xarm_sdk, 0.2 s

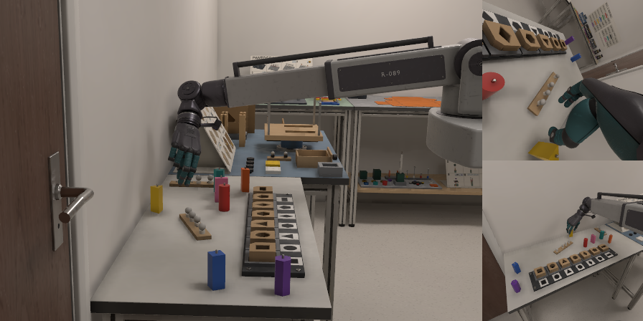R 768 5 105, 30 9 -95, -29 96 0, 51, tips 15 15 122, 24 80 123, 6 81 123, -8 31 78, -18 32 70. Base. Camera 569 1588 504, 3 -98 -22, -100 -3 2
arm.set_servo_cartesian([768.3, 4.7, 104.8, 179.8, 18.2, -163.2])
arm.set_gripper_position(465)
arm.move_thumb(15.4, 14.6, 121.9)
arm.move_index(24.0, 80.2, 123.0)
arm.move_middle(6.1, 80.8, 123.2)
arm.move_ring(-8.3, 31.1, 78.2)
arm.move_little(-17.8, 31.9, 69.8)
base.move(0.0, 0.0, 0.0)

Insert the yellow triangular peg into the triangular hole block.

arm.set_servo_cartesian([815.1, -16.0, 103.5, 180.2, 22.6, -159.5])
arm.set_gripper_position(467)
arm.move_thumb(15.3, 13.8, 122.0)
arm.move_index(24.0, 80.3, 123.0)
arm.move_middle(6.1, 80.6, 123.2)
arm.move_ring(-8.2, 30.9, 77.4)
arm.move_little(-17.7, 32.2, 70.4)
